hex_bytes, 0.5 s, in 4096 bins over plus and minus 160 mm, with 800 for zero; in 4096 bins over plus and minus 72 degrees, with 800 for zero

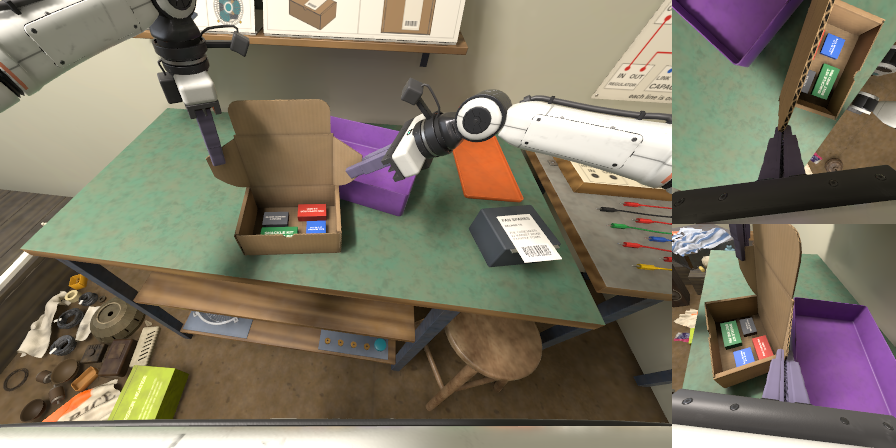R 39 371 441, -65 67 35, 46 -2 89, 2. L -239 332 435, -7 100 -2, 49 2 -87, 2. Base. Head 0 52. Camera 513, 0 78 62, 100 0 0

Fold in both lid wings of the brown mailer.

7FC6D383760F8269A1FFF81690B8147F382A569FEF800800800800800
